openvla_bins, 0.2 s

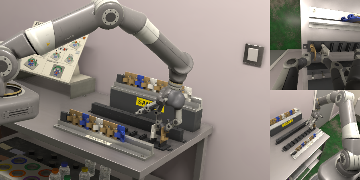R 123 149 1870, -20 91 37, -80 -37 46, 0, tips 0 -12 175, 30 123 158, 0 10 178, -30 120 161. Base. Camera 775, 8 -95 -29

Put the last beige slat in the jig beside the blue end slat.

129 112 122 128 131 129 0 128 134 124 128 125 130 128 120 122 128 122 133 128 128 128
